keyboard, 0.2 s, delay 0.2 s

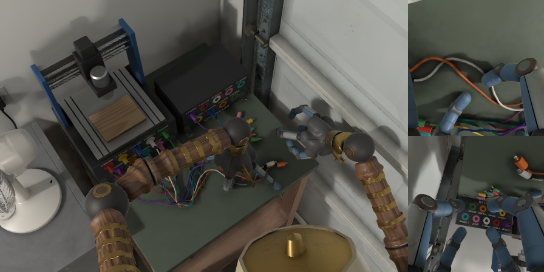R 238 1354 801, -51 63 58, -86 -42 -30, 62, tips 0 -41 179, 40 0 179, 0 41 179, -40 0 178. L 55 1481 705, 0 100 0, -35 0 -94, 34, tips 0 27 161, 145 0 159, 0 -27 163, -144 0 159. Base. Camera 2301, -3 87 50, 100 3 0

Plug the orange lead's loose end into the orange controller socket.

L> r8 thumb 0 -2 -1 ring 1 0 2
